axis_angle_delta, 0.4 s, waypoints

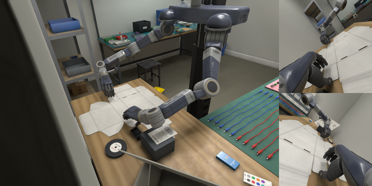R 601 -157 30, 7 41 -91, 15 90 42, 41, tips 14 16 125, 21 73 125, 4 73 125, -12 73 122, -28 75 109. L 600 158 30, 8 -40 -91, -16 90 -41, 41, tips 14 -16 125, 21 -72 126, 4 -73 125, -12 -73 122, -27 -75 109. Base. Camera 879 787 637, -39 -75 -54, -86 51 -7

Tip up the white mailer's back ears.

right position: -0.1 2.1 4.2; rotation: 0.58 -0.33 -0.74 0.5; gripper: 3.1; thumb: 0.2 0.6 -0.1; index: 0.0 0.0 0.0; middle: 0.0 0.0 0.0; ring: 0.0 0.0 0.0; little: 0.0 0.0 0.0
left position: -0.1 -2.2 4.1; rotation: -0.73 0.20 0.65 1.1; gripper: 3.1; thumb: 0.2 -0.7 -0.1; index: 0.0 0.0 0.0; middle: 0.0 0.0 -0.1; ring: 0.0 -0.1 0.0; little: 0.0 0.0 0.0
base: 0.0 0.0 0.0
